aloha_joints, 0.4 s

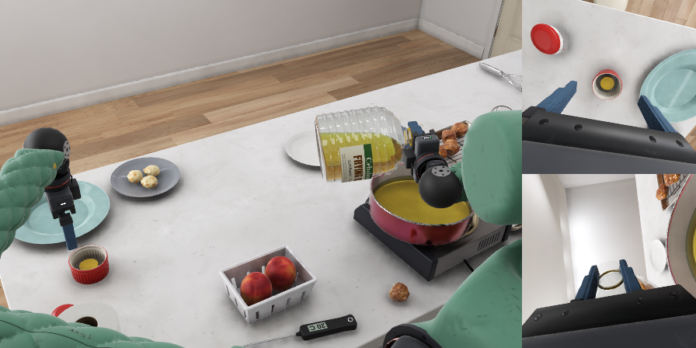R joints 81 72 -98 140 -15 -96 2, 673 -386 1206, 90 -44 0, -5 -10 -99, 38. L joints 88 49 -92 82 -91 85 -60, 905 391 1068, 0 0 -100, 100 -4 0, 110. Torso joints 782. Camera -175 519 1923, 71 -41 -58, -50 -87 1
[1.541, 0.859, -1.613, 1.424, -1.587, 1.491, -1.046, 1.00, 1.409, 1.248, -1.711, 2.449, -0.254, -1.682, 0.039, 0.34, 0.782]

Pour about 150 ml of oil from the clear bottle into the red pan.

[1.541, 0.859, -1.613, 1.424, -1.588, 1.490, -1.046, 1.00, 1.379, 1.257, -1.700, 2.448, -0.275, -1.675, 0.150, 0.00, 0.782]
